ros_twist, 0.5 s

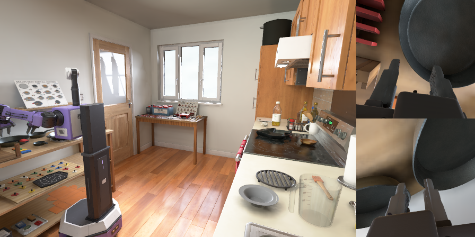R 724 -36 81, 52 16 -84, 20 93 31, 25. L 670 197 131, 38 -11 -92, -2 -99 11, 46. Base. Camera -1259 1229 574, 32 -93 -19, -95 -32 0

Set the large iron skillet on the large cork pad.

right_twist: {linear: {x: 0.000, y: 0.000, z: 0.000}, angular: {x: 0.00, y: 0.00, z: 0.00}}
right_gripper: {position: 0.025}
left_twist: {linear: {x: 0.109, y: 0.043, z: -0.076}, angular: {x: -0.08, y: -0.24, z: 0.07}}
left_gripper: {position: 0.046}
cmd_vel: {linear: {x: 0.000, y: 0.000}, angular: {z: 0.000}}
